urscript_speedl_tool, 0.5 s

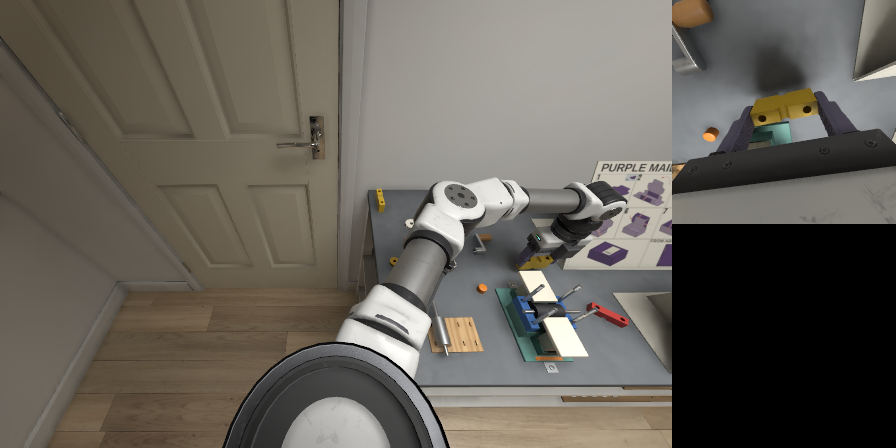R 536 615 388, 1 100 0, 100 -1 7, 75. Base. Head 0 50. Camera 672, 0 77 64, 100 0 0

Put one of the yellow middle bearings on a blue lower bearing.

speedl(in_tool([-0.091, -0.018, -0.185, 0.01, -0.01, 1.29]), a=5)
rq_move(103)
set_base([0.000, 0.000, 0.000])
set_head([0.00, 0.00])
